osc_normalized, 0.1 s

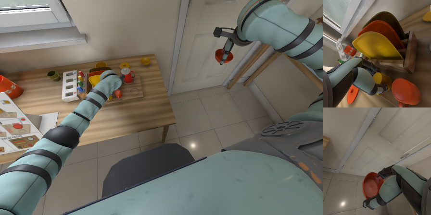R 413 -407 334, 0 0 -100, 72 -69 0, 63, tips 12 1 104, 18 77 106, 4 76 105. L 588 130 57, 1 2 -100, -65 -76 -2, 30, tips 14 -18 105, 18 -60 105, 4 -61 105. Base. Camera 117 -25 650, 42 -18 -89, -33 -94 4

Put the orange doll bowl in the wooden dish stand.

[-0.011, 0.037, -0.142, 0.001, 0.000, 0.124, -0.20, 0.000, 0.000, 0.000, 0.000, 0.000, 0.000, 0.000, 0.000, 0.000, 0.000, 0.000, 0.000, 0.000, 0.000, 0.000, 0.22, 0.000, 0.000, 0.000, 0.001, -0.008, -0.001, 0.000, 0.000, 0.000, 0.000, 0.000, 0.000]
